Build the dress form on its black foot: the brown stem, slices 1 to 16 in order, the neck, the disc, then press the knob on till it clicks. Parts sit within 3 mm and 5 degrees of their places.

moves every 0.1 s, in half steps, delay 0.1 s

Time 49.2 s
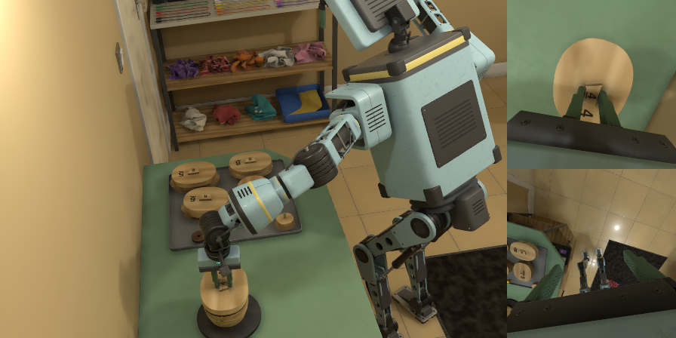C538 R555732769500600500579500561110e624712774 L452810519501600499400501494025e519733551

hold
hold
hold
L500502500500500500517
hold
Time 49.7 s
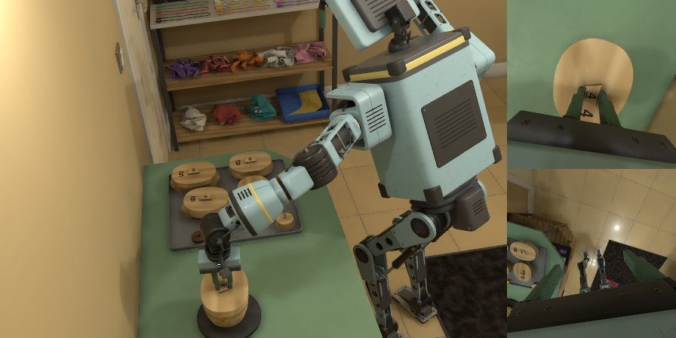C538 R555732769500600500579500561110e624712774 L452811519501600499400500494025e519734551

hold
hold
L499486507
L494464520
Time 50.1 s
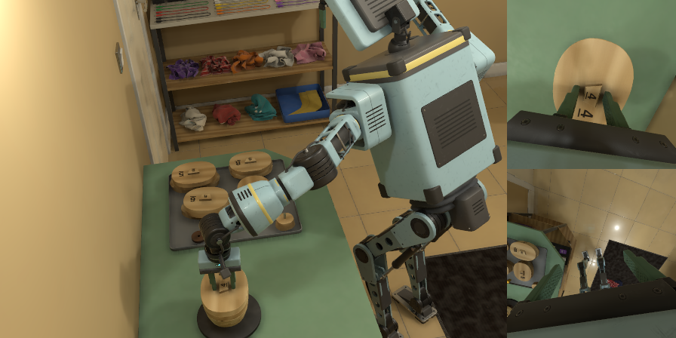C538 R555732769500600500579500561110e624712774 L452812519500600499400500494042e519734551

L490460547500504500500
L483474582500510500500
L476492603500518500500
L473504612500526500500
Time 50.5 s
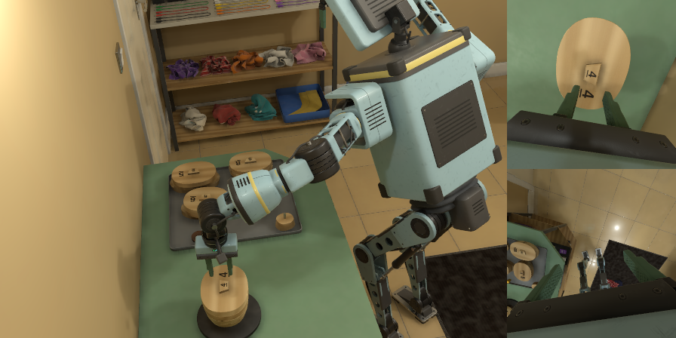C538 R555732769500600500579500561110e624712774 L450805529500600499400500498042e520728552

L473510612500532500500e483498508
L474512610500534500500
L474512610501536501500
L474514610501536499500
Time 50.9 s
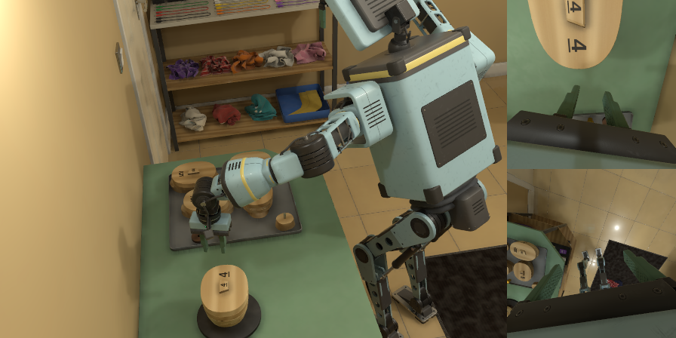C538 R555732769500600500579500561110e624712774 L443807553500600498402500520042e516726554

L473514612501536499500
L473514612500536500500
L476514609501536501500
L476514609500536500500e450530530
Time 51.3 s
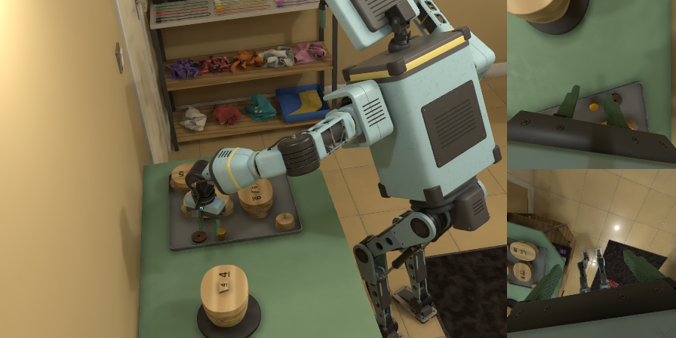C538 R555732769500600500579500561110e624712774 L437810577500600498411501545042e508728558

L474514610500536500500e449536534
L473512612500536500500
L476514609500534500500
L474512610501534501500
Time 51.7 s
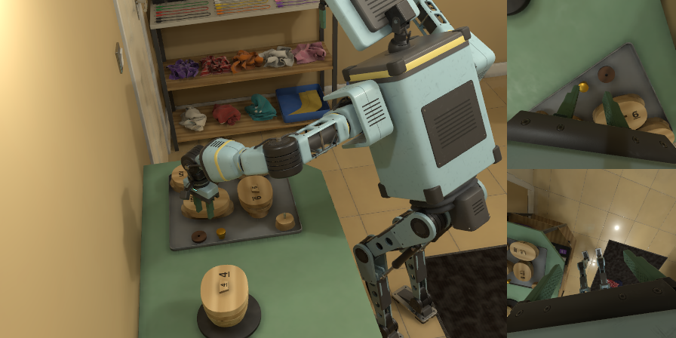C538 R555732769501600500579500561110e624712774 L432813600500600498426501567042e497735566

L474514607501534501500
L474514610500536500500
L474514610500536500500
L474512610500536500500
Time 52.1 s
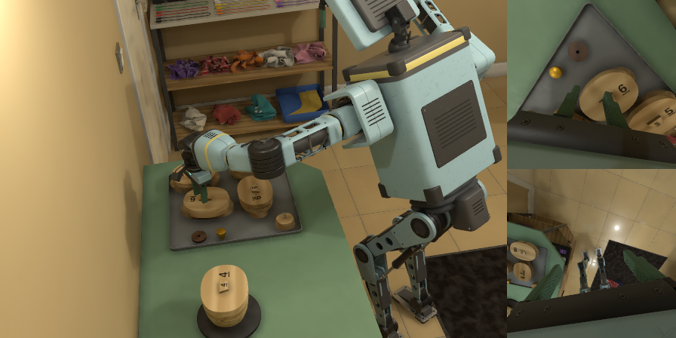C538 R555732769500600500579500561110e624712774 L426816624500600499446501584042e485744578

L476512612500536500500
L476514609500534500500e462538592
L474516610501534501500e466532599
L473516609501530501500e473528603
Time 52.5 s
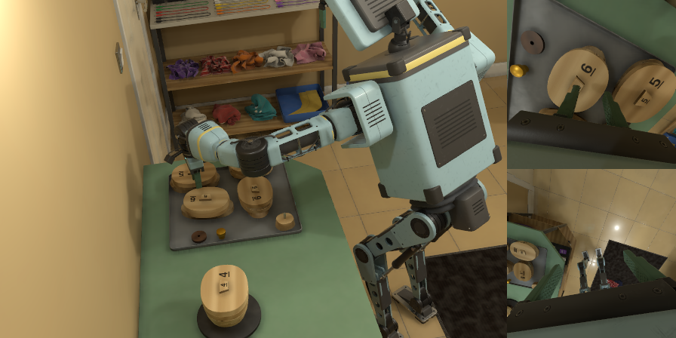C538 R555732769500600500579500561110e624712774 L421819648500600499470501595042e476754595

L476522606500522500500e481526606
L476528606500514503500
L480536582500506503500
L489544548
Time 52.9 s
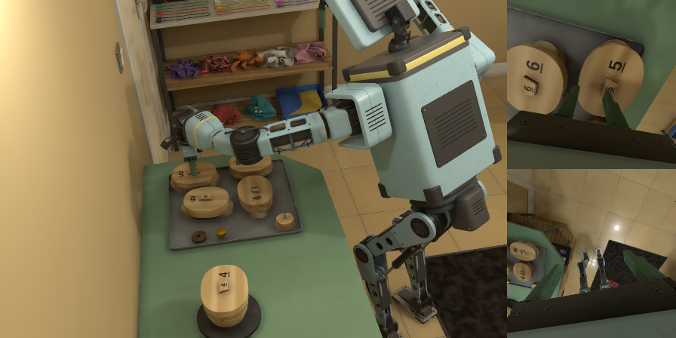C538 R555732769500600500579500561110e624712774 L415823671500600499487501599042e471760619

L493540518
L497522503
hold
hold
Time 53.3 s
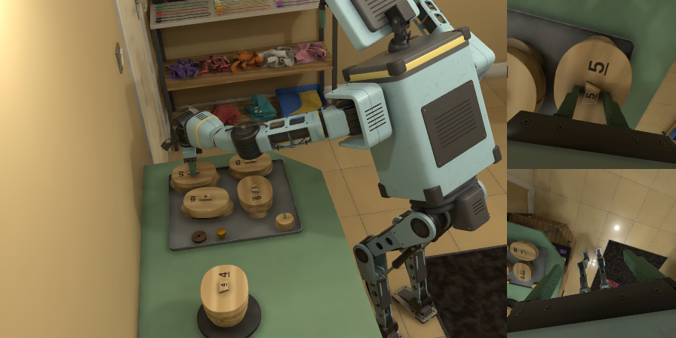C538 R555732769500600500579500561110e624712774 L413831677500600499487501599042e472764628

hold
L500500500500500500460
L500500500500500500460
L500500500500500500460
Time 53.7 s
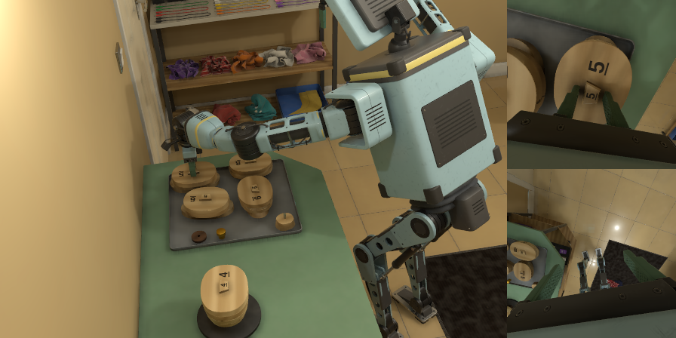C538 R555732769500600500579500561110e624712774 L413831677499600499487501599040e472764628

hold
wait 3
L500496500
L500484500
L501466499
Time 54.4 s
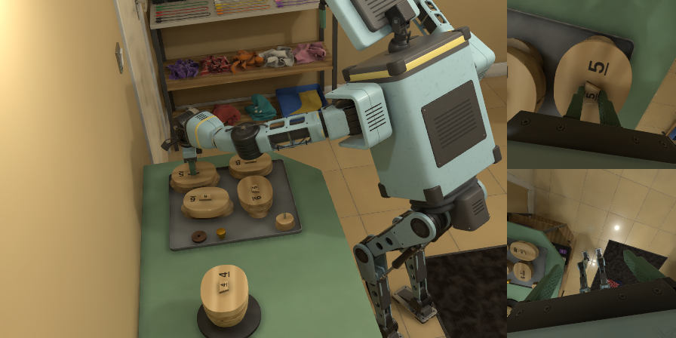C538 R555732769500600500579500561110e624712774 L413831677499600499487501599025e472764628

L506452477500502500500
L513446445500506500500
L519452417501512499500
L523462401500520497500
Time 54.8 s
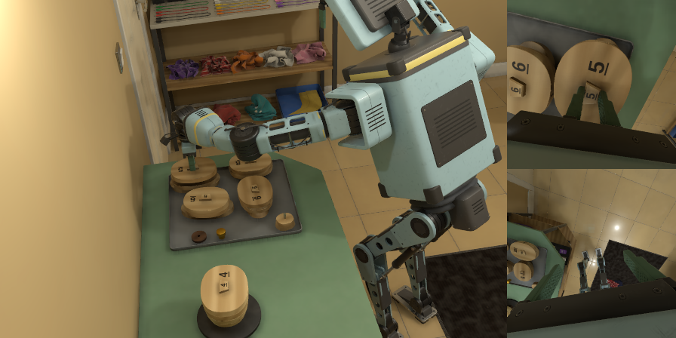C538 R555732769500600500579500561110e624712774 L415822672499600499489501599025e471760620

L524470397499528499500
L524476400500532500500
L524478400501534499500
L524478397499536499500
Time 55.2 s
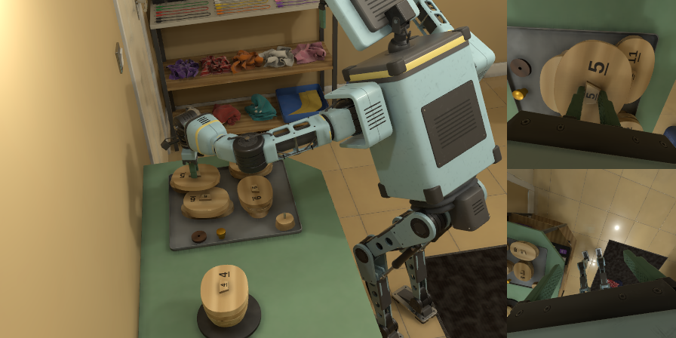C538 R555732769500600500579500561110e624712774 L420815651499600500508500600025e475754597

L524478397499538499500
L523480401500536500500
L523480398500536500500
L524482400499536499500e550460436
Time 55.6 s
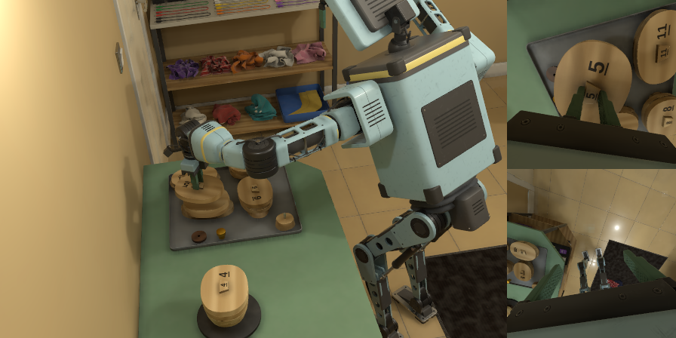C538 R555732769500600500579500561110e624712774 L425810629499600500535501594025e484745580

L523482398499536499500e550470442
L523482398500536500500e551470446
L523482398500536500500
L526486398499536499500
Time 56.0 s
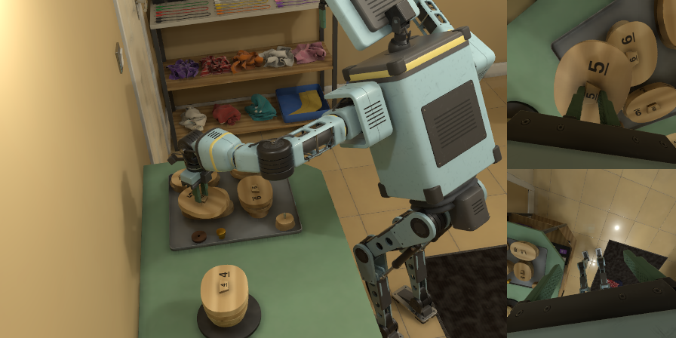C538 R555732769500600500579500561110e624711774 L430806608499600500558501581025e495737567

L524486400499534499500
L524486397500536500500
L524488397500536500500
L523488398500536500500
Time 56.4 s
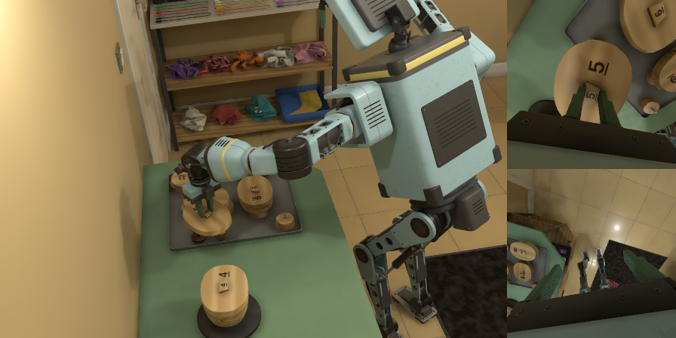C538 R555732769500600500579500561110e624712774 L436803586500600499578501563025e506731559

L523490398499536499500e542498475
L524490397499536499500
L524492397500536500500
L523492398500536500500
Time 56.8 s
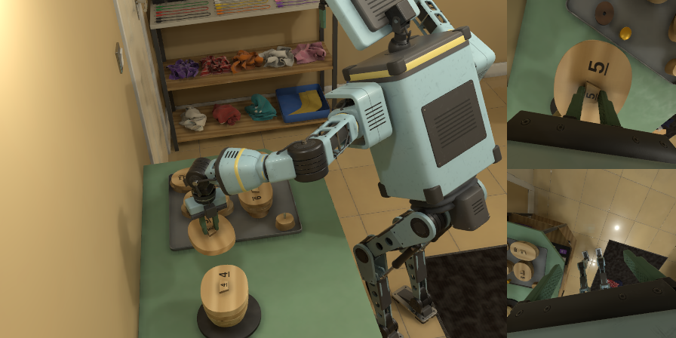C538 R555732769500600500579500561110e624711774 L441801564500600499592500540025e516730553

L524492397499534501500
L523492398499532501500
L524496397500528500500
L524500397499520499500
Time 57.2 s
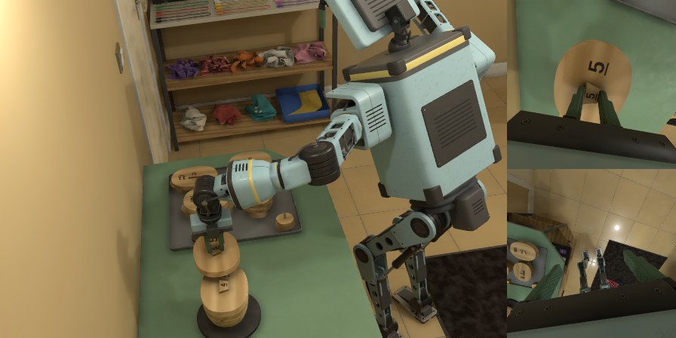C538 R555732769500600500579500561110e624712774 L447799542500600499599500516025e522730550

L521508408497512500500
L517518429
L510518456500502500500
L503508480
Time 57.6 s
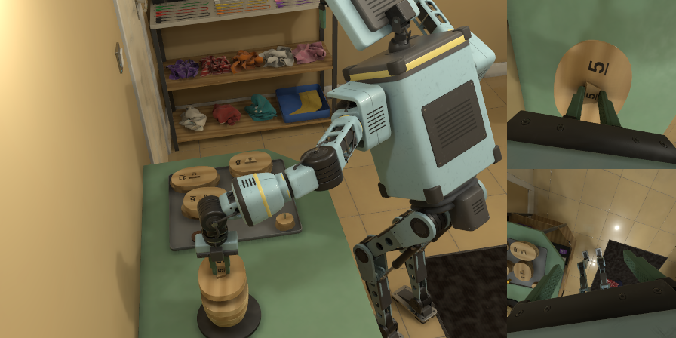C538 R555732769500600500579500561110e624712774 L452801522500600499600500506025e523734549

hold
hold
hold
L499504501
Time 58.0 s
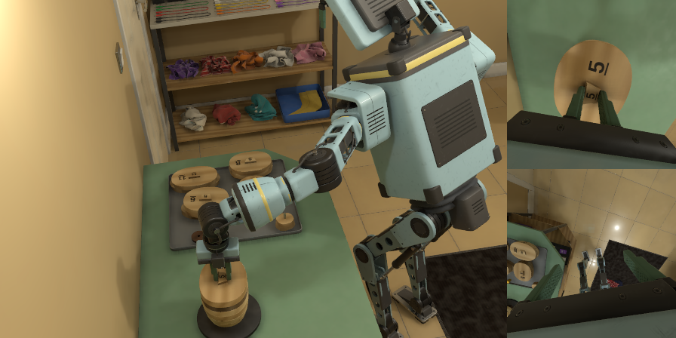C538 R555732769500600500579500561110e624711774 L452803520501600499600499505025e522735549

L499510501
L500514503
L501514501
L501514499
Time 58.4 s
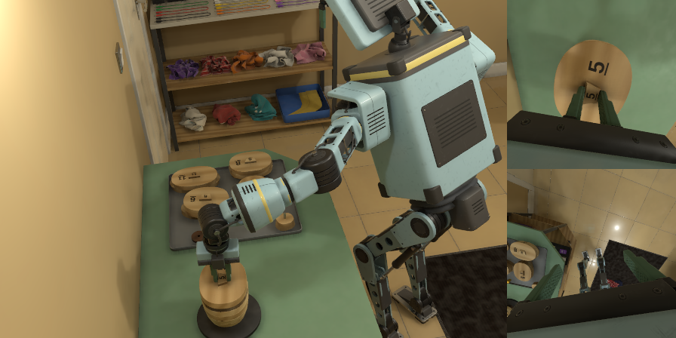C538 R555732769500600500579500561110e624711774 L452804520500600499600500505025e522736549

L500514500
L500510500
hold
hold
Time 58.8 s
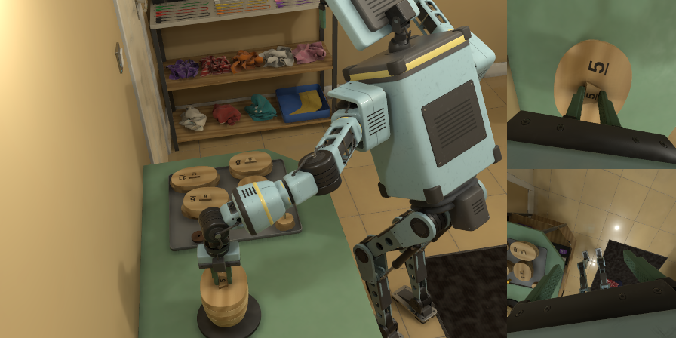C538 R555732769500600500579500561110e624711774 L452807520500600499600500505025e522737549

hold
L500504500500500500517
hold
L500502500
hold
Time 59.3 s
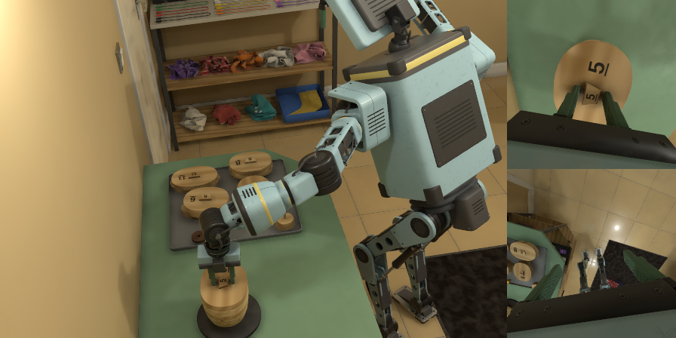C538 R555732769500600500579500561110e624712774 L452807520500600500600500505042e522737549

L499486507
L496466521
L491462548500494500500
L484478581500484500500
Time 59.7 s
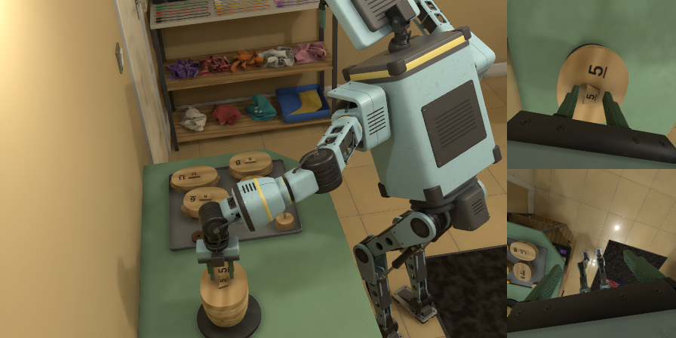C538 R555732769500600500579500561110e624711774 L451803523500600499600500506042e523735549

L480500602500472500500
L479512609500462500500
L479518609500456500500
L480520607500454500500
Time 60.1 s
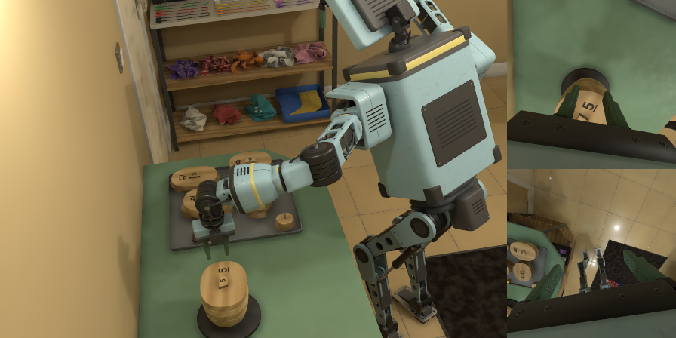C538 R555732769500600500579500561110e624711774 L447803545500600499596501528042e522731550

L480520607500452500500
L480520607501452501500e463506517
L480522605503452500500
L479522606501452499500
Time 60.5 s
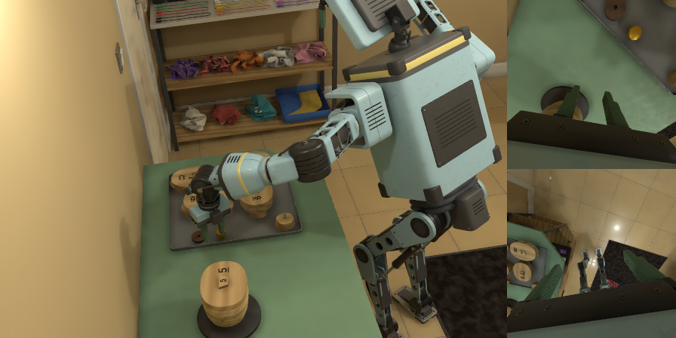C538 R555732769500600500579500561110e624712774 L442808567499600498581501559042e516730553

L479522609500452500500
L480522607500454500500
L480520607500454500500
L480520605500454500500
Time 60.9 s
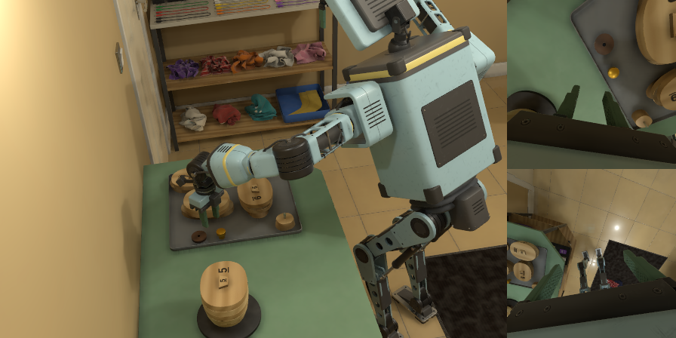C538 R555732769500600500579500561110e624712774 L437812591500600499556501583042e505732559

L480522607501452501500
L479522606500452500500
L479522606500454500500
L480526607501456501500
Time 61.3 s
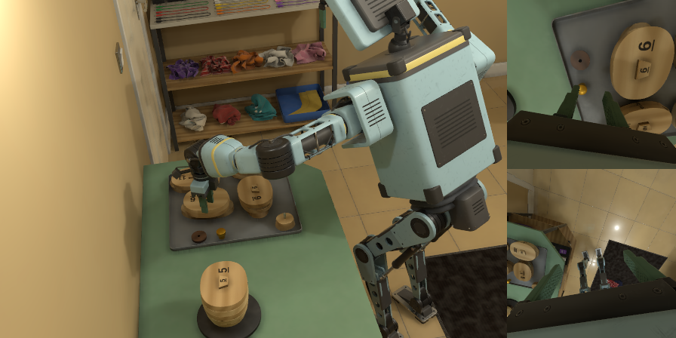C538 R555732769500600500579500561110e624712774 L432817613500600498524501597042e493738569

L481530603501466501500
L480536602500478500500
L484542581500488500500
L493548544
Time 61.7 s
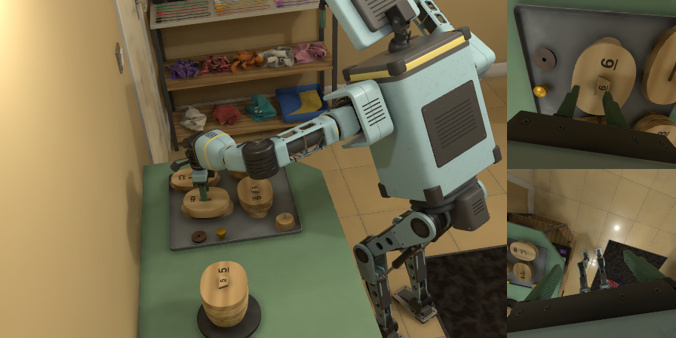C538 R555732769500600500579500561110e624712774 L428824635501600499502501600042e482748582

L496538516
L499518501
L500504500
hold
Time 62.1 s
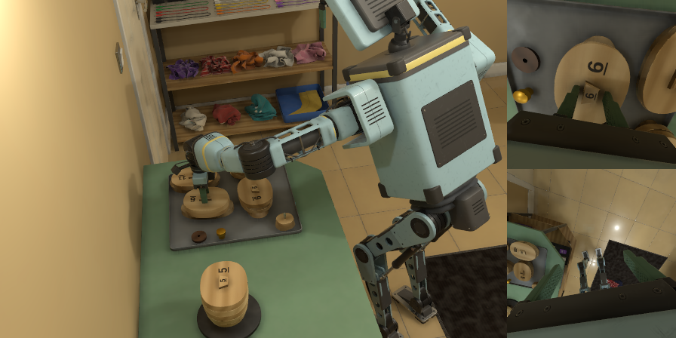C538 R555732769500600500579500561110e624712774 L427831639500600499501501600042e479752588

hold
L500500500500500500460
L500500500500498500460
L500500500500498500460
L500500500500500500500
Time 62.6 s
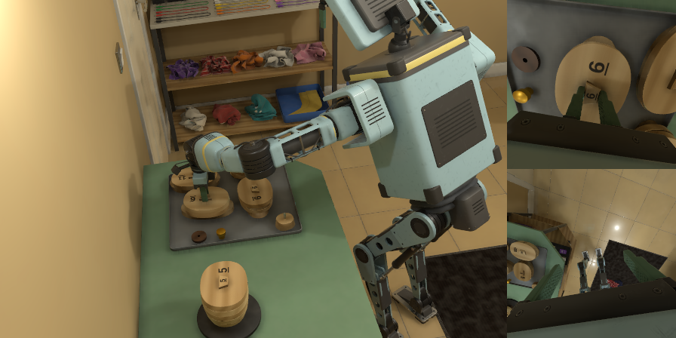C538 R555732769500600500579500561110e624712774 L427830639500600499500501600025e479752588

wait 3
L500498500
L501484499
L501462499
L503442483500504500500
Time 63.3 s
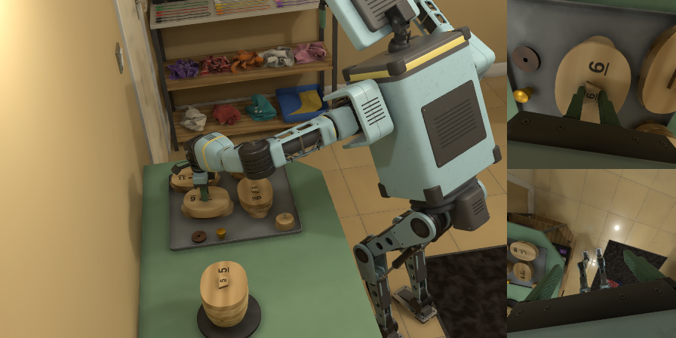C538 R555732769500600500579500561110e624712774 L428829639500600499500501600025e480752587

L507426456500510500500
L513428428500520500500
L517438410500532500500e544458434
L520454398500542500500e554462432
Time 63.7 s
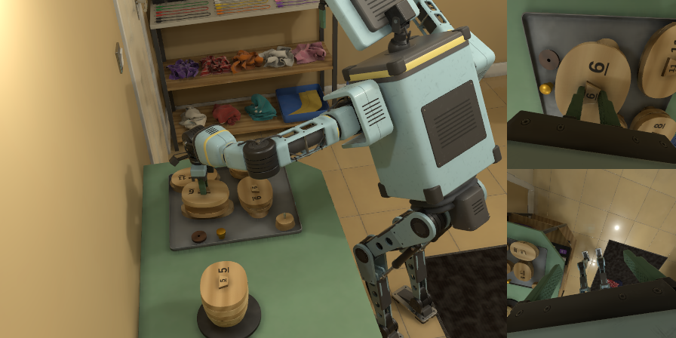C538 R555732769500600500579500561110e624712774 L429815630499600499508501600025e484745579

L520462395501544499500e558464437
L521468391499546499500e555468445
L521472391499546499500
L521472394500546500500
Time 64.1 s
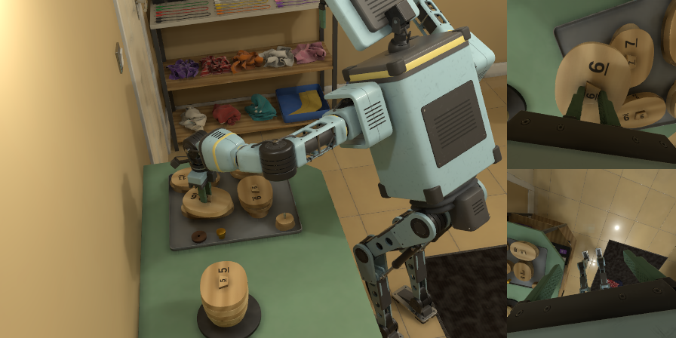C538 R555732769500600500579500561110e624712774 L434807608500600499539501592025e496737565

L521474391500546500500
L520476390500546500500
L520480393500546500500e551490469
L520480390500546500500e548496472
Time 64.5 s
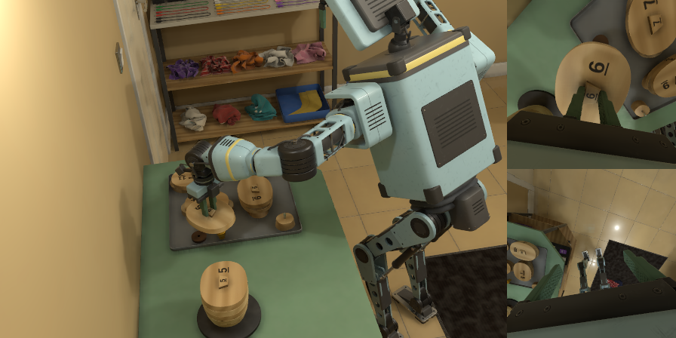C538 R555732769500600500579500561110e624712774 L439801585500600500568500573025e509731557

L521482391499546499500e547496476
L520484390497546500500
L520488390499546501500
L521488388500546500500
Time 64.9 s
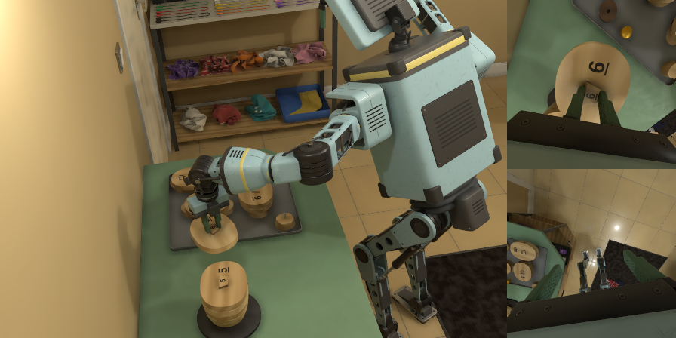C538 R555732769500600500579500561110e624712774 L443797561500600499589500547025e519731551

L523490387500546500500
L521492388500542500500
L521496388500532500500
L519506402497520500500
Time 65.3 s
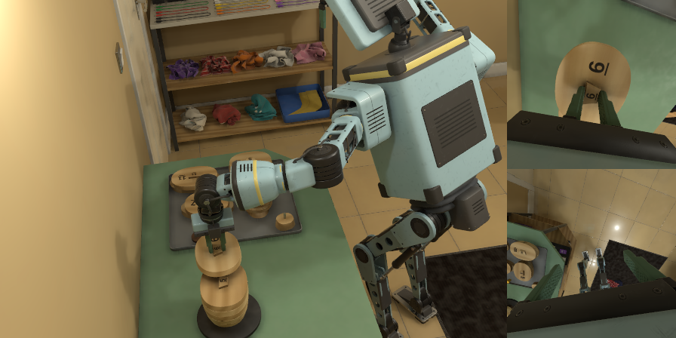C538 R555732769500600500579500561110e624712774 L448795537500600500599500516025e524732549

L514518424497510500500
L509518452
L501508479
L500500494
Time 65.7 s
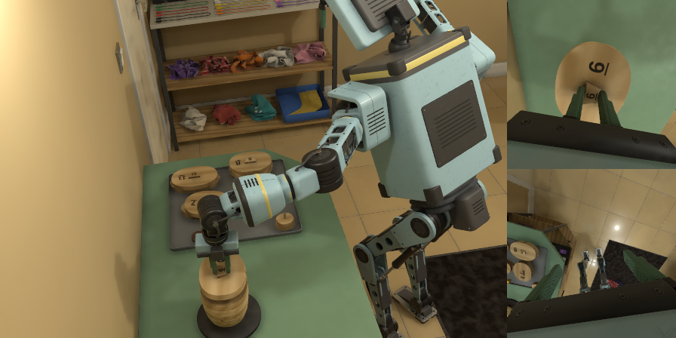C538 R555732769500600500579500561110e624712774 L452798521500600500600500506025e523735549

hold
hold
L501504501500502500500
L501510501
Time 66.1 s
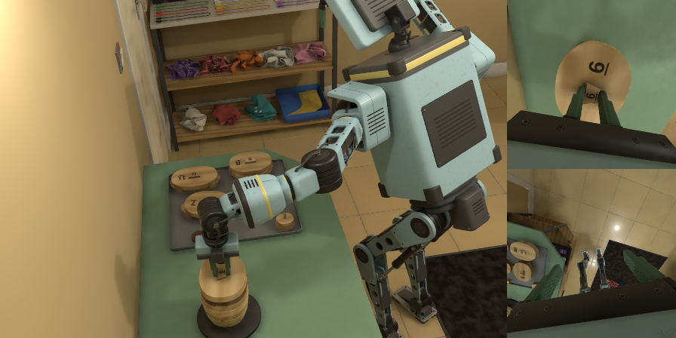C538 R555732769500600500579500561110e624712774 L452798520500600499600500506025e523735549

L499514501
L499514501
L500514500
L501514499
